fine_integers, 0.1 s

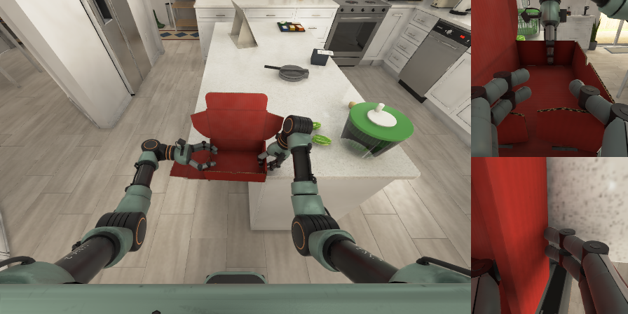R 550 -134 26, 1 28 -96, -4 -96 -28, 7, tips 0 -23 144, 12 1 146, -12 1 146. L 557 90 82, -2 -99 -13, -100 3 -6, 45, tips 0 32 145, 12 -31 146, -12 -29 146. Base. Head 0 52. Camera 128 -1 631, 62 0 -79, 0 -100 0
55008,-13391,2645,-28528,530,-124,739,0,-2339,14442,1151,146,14642,-1151,74,14640,55733,8972,8198,12534,-13687,11730,4468,0,3174,14533,1151,-3090,14604,-1152,-2918,14629,0,0,0,-14,9059

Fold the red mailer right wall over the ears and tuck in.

55033,-13293,2604,-28452,420,-82,1157,0,-2637,14438,1152,440,14582,-1151,365,14579,55672,9021,7712,12523,-13612,11723,4687,0,3223,14572,1152,-3127,14611,-1151,-3139,14651,3,-6,0,-14,9059
